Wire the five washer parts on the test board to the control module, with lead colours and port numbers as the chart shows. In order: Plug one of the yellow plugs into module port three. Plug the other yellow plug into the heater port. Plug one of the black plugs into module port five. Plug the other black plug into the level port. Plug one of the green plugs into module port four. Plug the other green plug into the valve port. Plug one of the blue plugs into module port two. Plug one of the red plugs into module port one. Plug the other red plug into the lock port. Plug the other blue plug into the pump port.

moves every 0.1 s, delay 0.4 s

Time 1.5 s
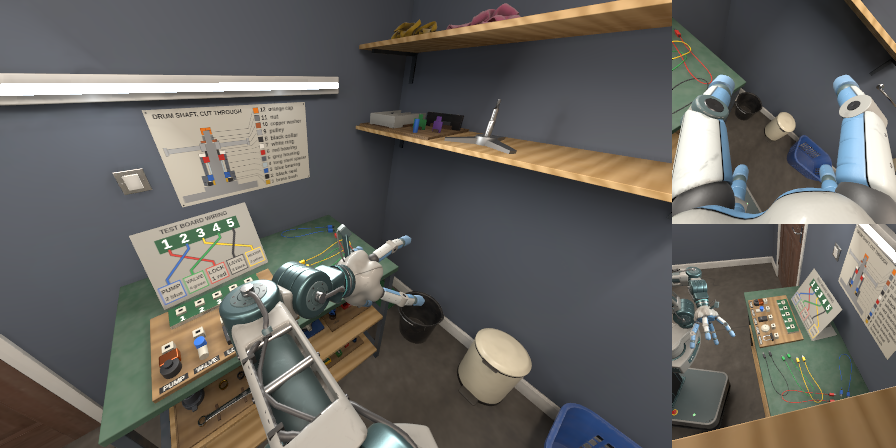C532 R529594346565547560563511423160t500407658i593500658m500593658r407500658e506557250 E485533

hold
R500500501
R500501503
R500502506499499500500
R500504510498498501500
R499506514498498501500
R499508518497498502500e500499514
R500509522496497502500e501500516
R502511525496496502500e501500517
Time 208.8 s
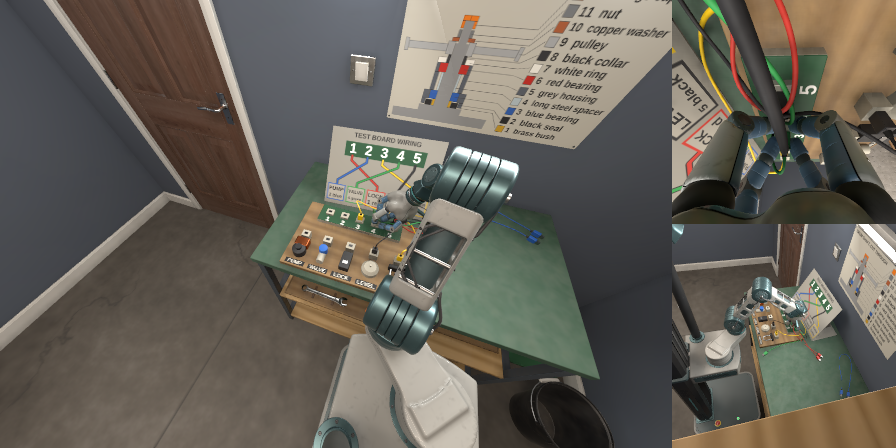C552 R540655379453587517418465454023t500479658i521500657m500521658r483500656e552556316 E520552

R502503499m500485493
R501502499r511500495
hold
Rm500486494
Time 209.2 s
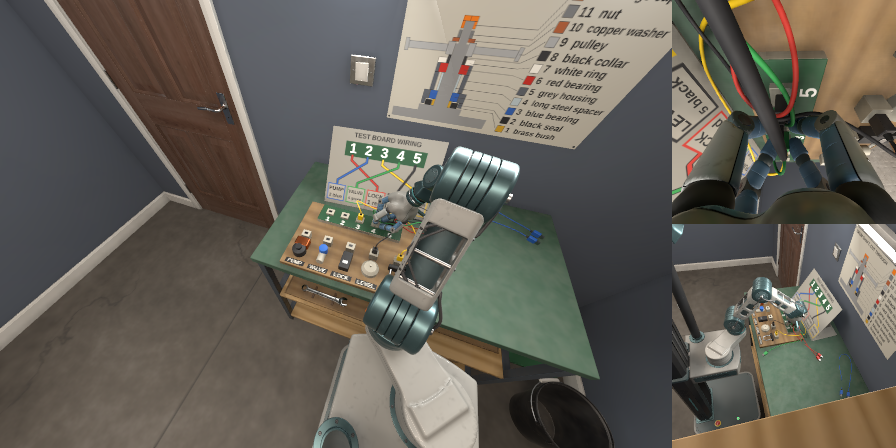C552 R540656379453587518418465454021t500479658i521500657m500520657r481500657e552557316 E520552

Rm500487494r512500495
hold
R501501500m500487494r512500495
Rt500506499i495500500m500495498r505500498
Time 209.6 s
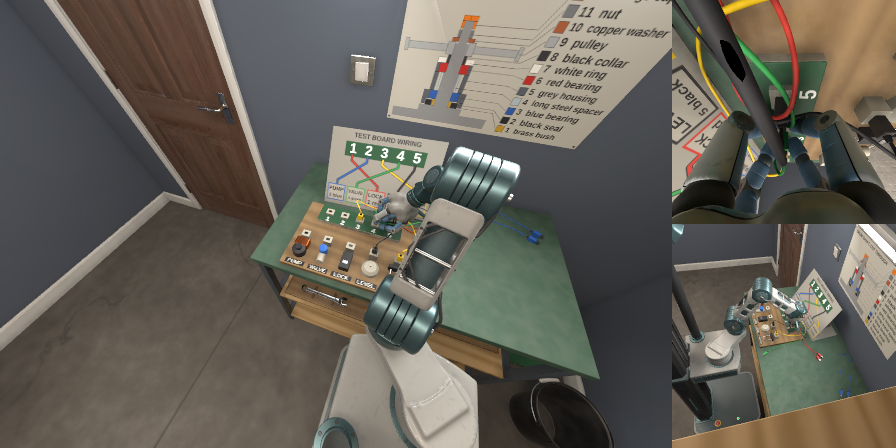C552 R540656378453587518418465454020t500479658i521500657m500519656r480500657e552557316 E520552

R501502500m500500501r501500500
Rt500506499m500501500r499500500
R500502500t500505500i495500500m500501500
R499500500t500504500i495500500
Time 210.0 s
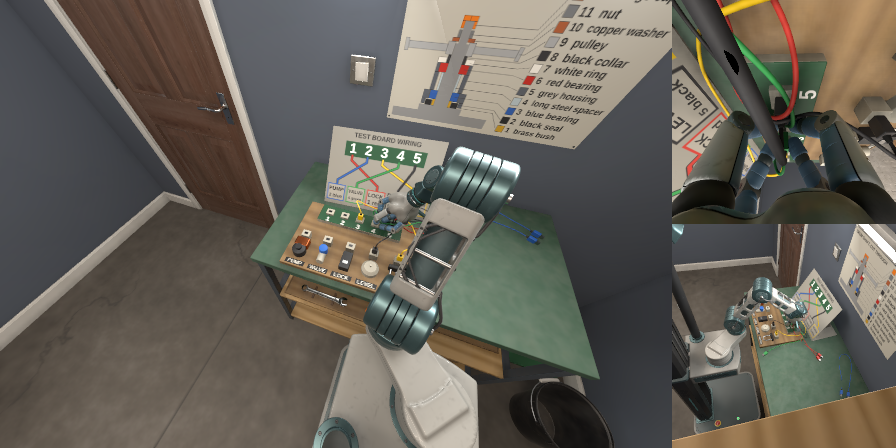C552 R541656378453587518418465454020t500480658i521500657m500519657r480500657e552557316 E520552

R499500500t500505500i495500500
Rt500506500i494500500
Rt500506499i493500499
R500500500500500498500t500504499i492500499
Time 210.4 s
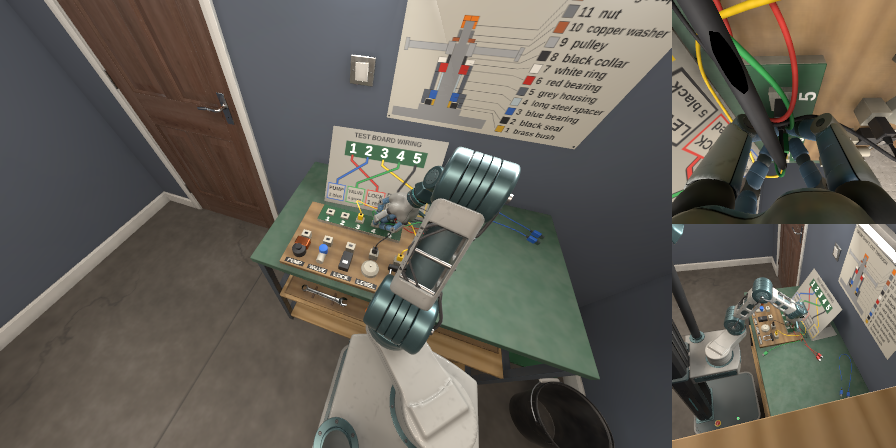C552 R541656378453587517418465455016t500486658i516500658m500521658r478500658e553557317 E520552

R500500500499500496500t500509495i488500494m500491496r509500496
R499501500498500495500t500517490i477500485m500479489r521500489
R499502501498499494500t500524485i467500476m500468482r531500482
R500502500498499494500t500524485i466500475m500469481r531500481
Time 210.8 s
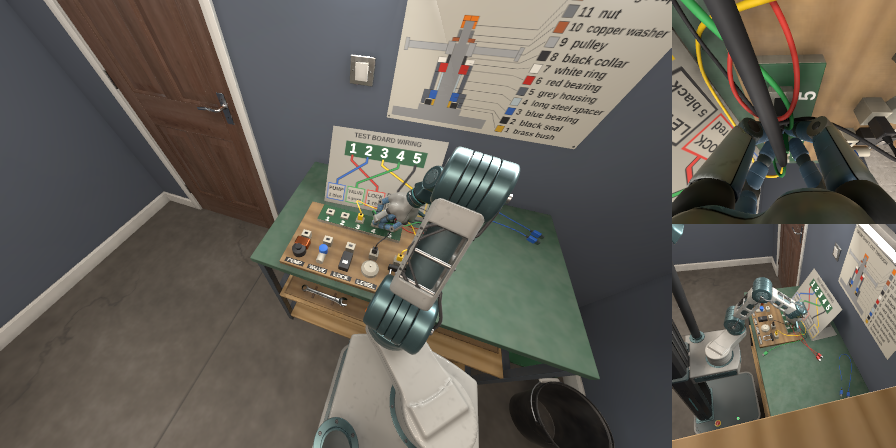C552 R541656378454587517418465455014t500488659i514500659m500522658r478500657e552557316 E520552

R500502500498500495500
R500502500498501495500t500522486
hold
hold
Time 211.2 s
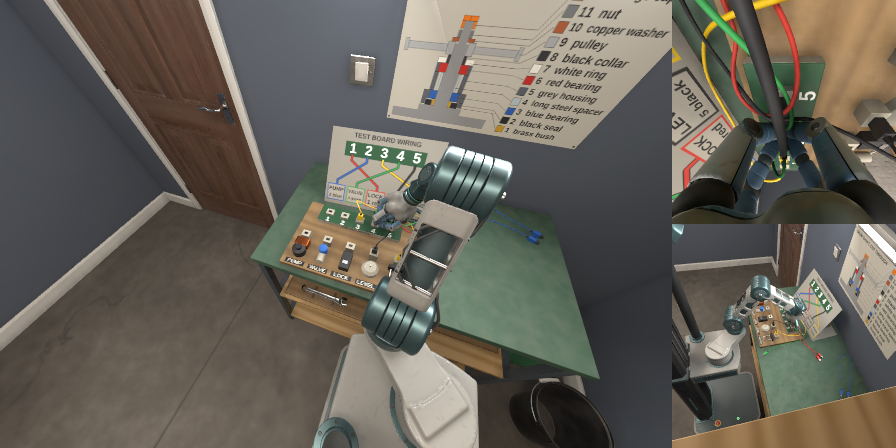C552 R540656378460591515416471455008t500491657i510500658m500518656r481500656e549556316 E520552

hold
Rt500521486i469500477m500471482r529500482
R501501500t500511492i480500486m500480489r520500489
Rt500493499i501500496m500497497r504500497
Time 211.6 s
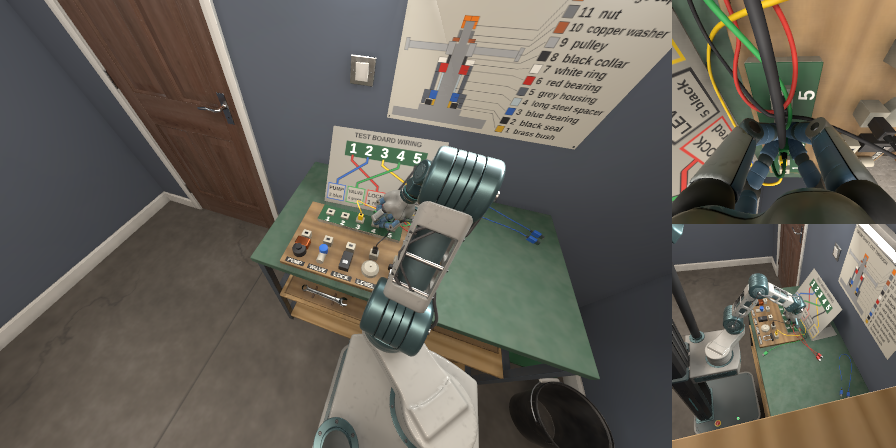C552 R541656378465593514414474456007t500492657i510500658m500518656r481500656e546555315 E520552

R501500500499500499500t500481502i515500500m500507501r494500501
R499496501497500495500t500483501i517500500m500508501r493500501
R496493502496499490500t500484501i516500501m500508502r493500502
R493491503496499488500t500495499i507500501m500505501r495500501
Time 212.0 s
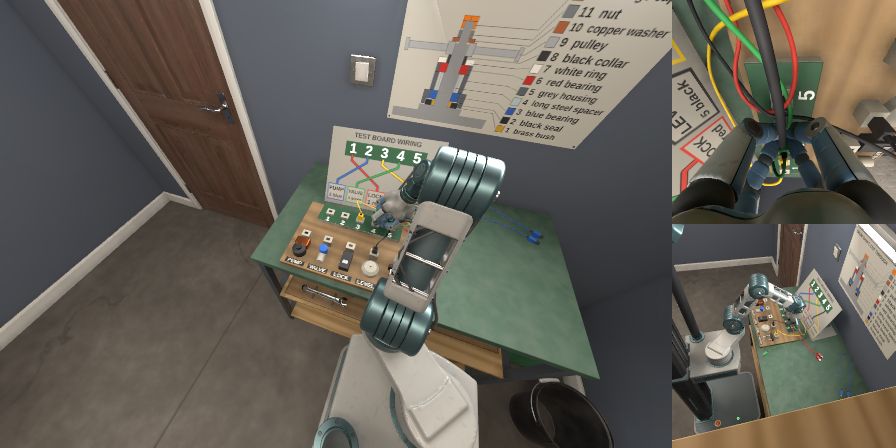C552 R540656378465593514414474456008t500491657i511500657m500518656r481500656e546555315 E520552

R492491503495499488500t500500499m500501500r498500500
R494491503495500488500t500502500i499500500r501500500
R494491503495500487500t500502500r501500500
R493491503495499487500i499500500e477504502
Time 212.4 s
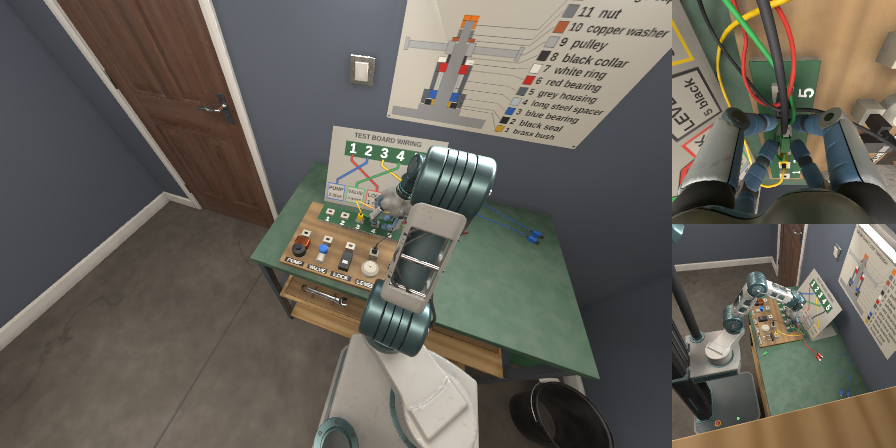C552 R540654379474596510412481456035t500472658i527500657m500526658r474500657e542554315 E520552

R493492503495499489500t500505500i494500500m500494500r506500500e479505503
R496495501497500493500t500512500i488500500m500488500r512500500
R499499500i488500500m500488500r512500500
R501502500500500499500t500504499i496500499m500496499r504500499
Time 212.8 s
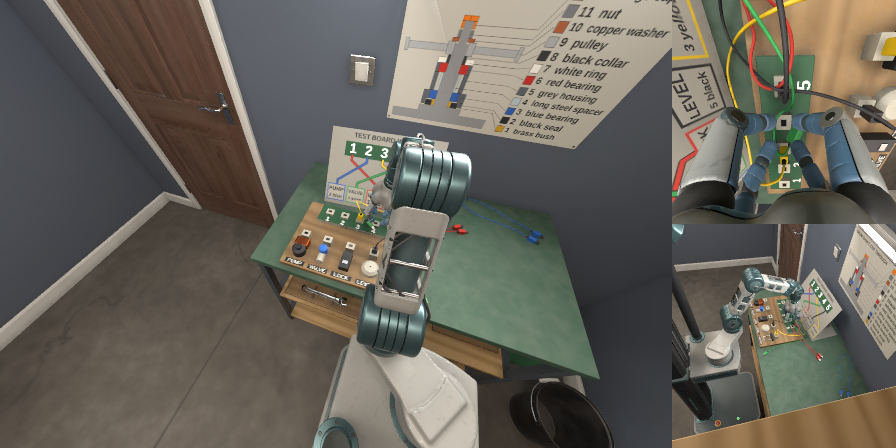C552 R538651380491600503410493456034t500473657i527500657m500527657r473500657e534554314 E520552

R500503500t500506497i490500495m500490495r510500495
R500504500t500504500i496500500m500496500r504500500
R500505500t500506498i490500496m500490496r510500496
R500507500t500511494i482500490m500482490r518500490
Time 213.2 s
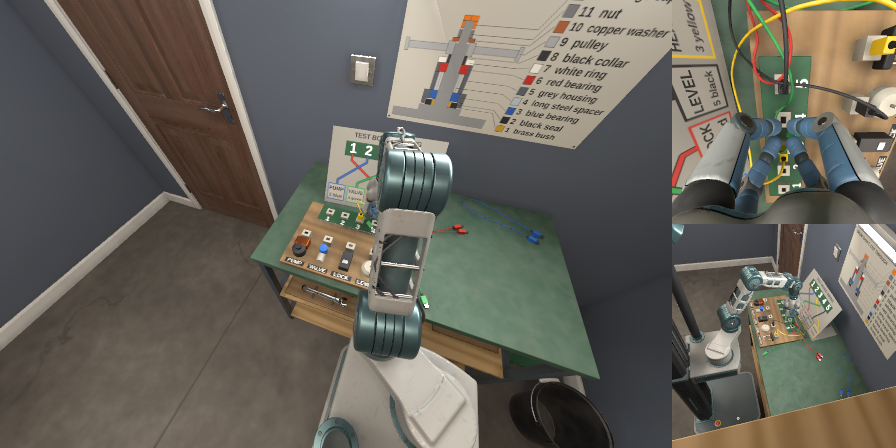C552 R536649380500600499410499456014t500484657i517500658m500517658r484500658e528555315 E520552

R500508500t500501501i500500501m500500501r500500501
R500507500t500500501i499500500m500499500r501500500
R500506500
Rt500499501i502500501m500501501r499500501
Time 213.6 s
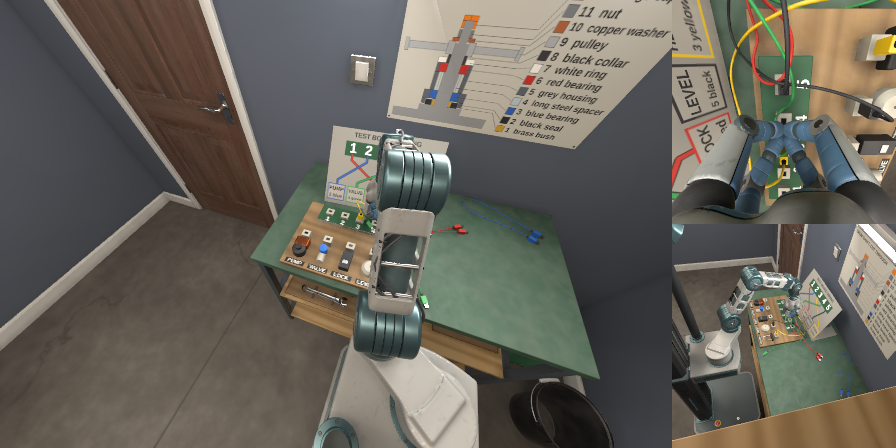C552 R536651380500600499410499456004t500488656i511500656m500511656r489500656e528555316 E520552

Rt500502499i497500499m500497499r503500499
R500496500
R500493500t500505498i494500497m500494497r506500497
R501492500t500498499i501500499m500501498r499500498
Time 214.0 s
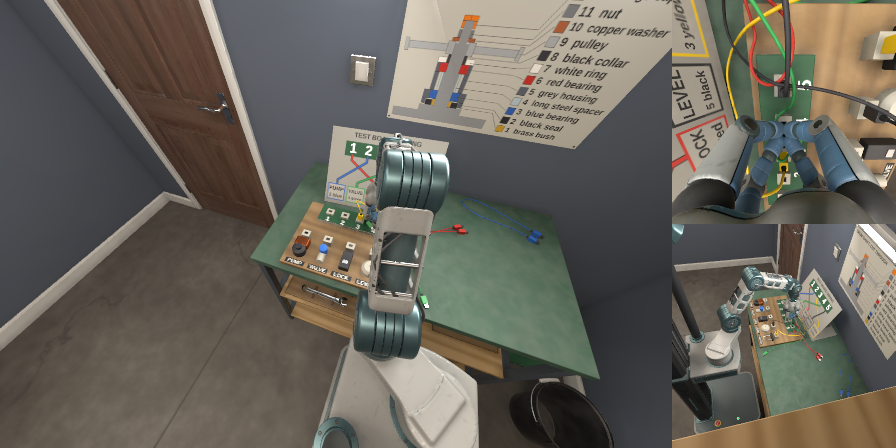C552 R536654380500600499410499456005t500488657i512500656m500512657r488500657e528556317 E520552

R501494500t500487500i514500500m500513500r486500500
R500496500t500478501i522500501m500522501r478500501
R500496500t500480501i521500501m500521501r479500501
R500496500
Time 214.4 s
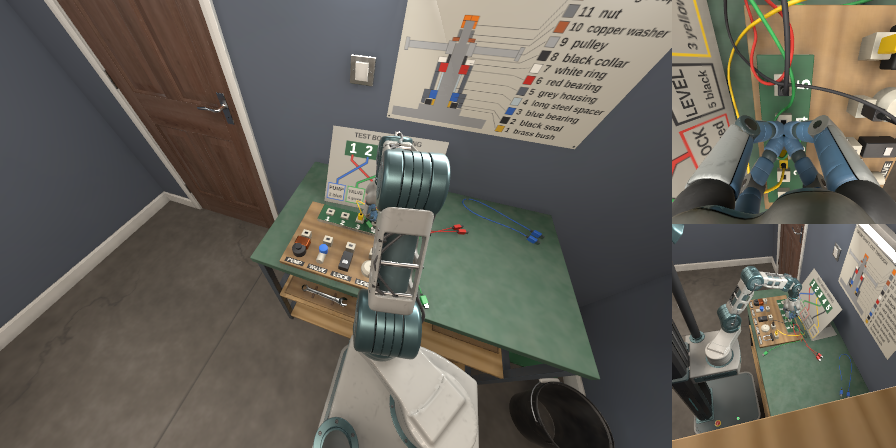C552 R536652380500600499410500456004t500488657i511500656m500512657r489500657e528556316 E520552

R500497500m500506500r494500500
hold
hold
hold
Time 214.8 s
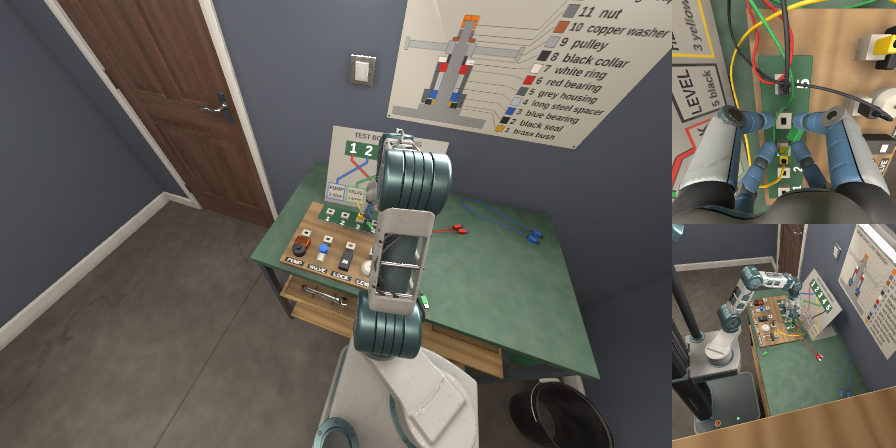C552 R536650380500600499410500456045t500468658i531500657m500531657r469500657e528555316 E520552

R500482499
R500465498
R501457497499503498500
R503459497498506496500
R507463493497511493500
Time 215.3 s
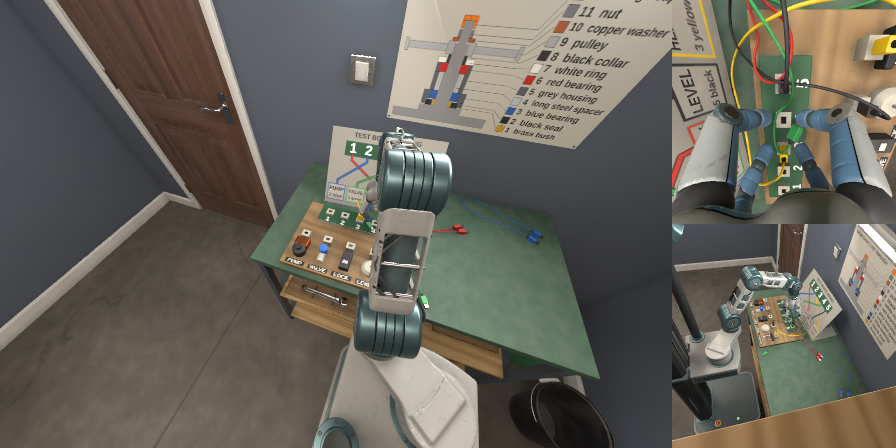C552 R536649380500600499410500456050t500465657i535500657m500534657r466500657e528555315 E520552

R515469487496515489500
R523480480496518487500
R528490475496519486500
R533497472496520485500
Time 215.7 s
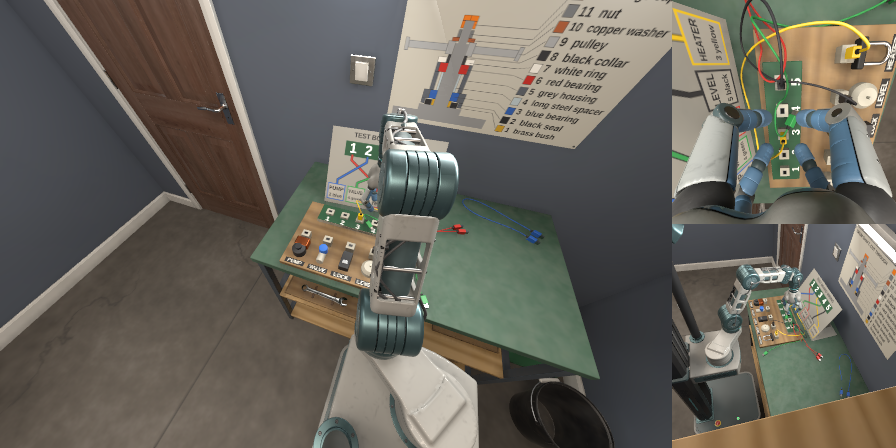C552 R537633379503600498408502460050t500465657i535500657m500534657r466500657e527552311 E520552

R535501472497520484500
R535503472498519483500
R535502472499519483500e497502502
R535502472500518483500
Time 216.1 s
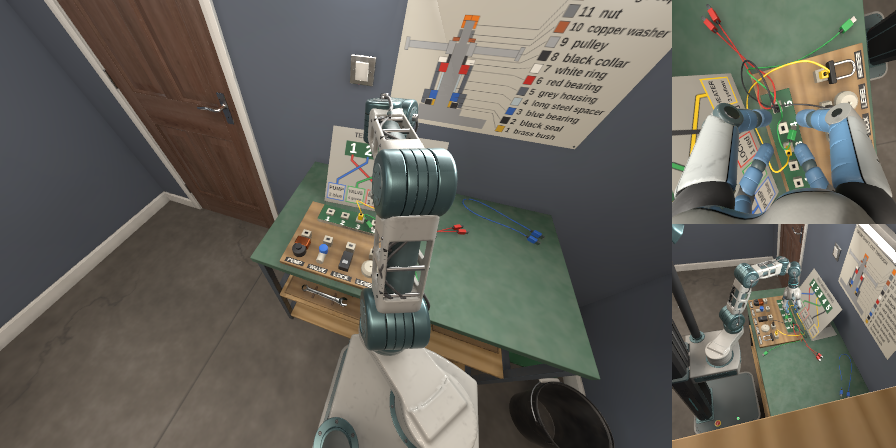C552 R546623371518598491403516484050t500465657i535500657m500534657r466500657e526551310 E520552

R534502473501517482500
R530501476501515484500
R524500481501512487500
R514500489501507492500
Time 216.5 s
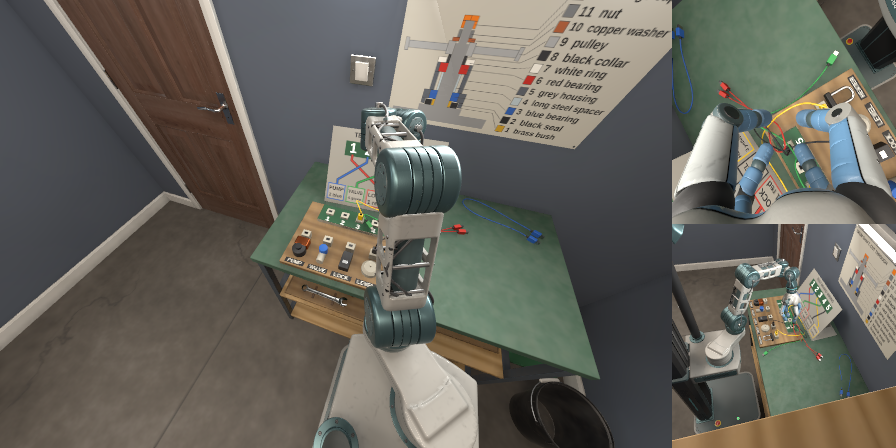C552 R562623360535592482408537511050t500465657i535500657m500534657r466500657e526550311 E520552

hold
hold
hold
hold
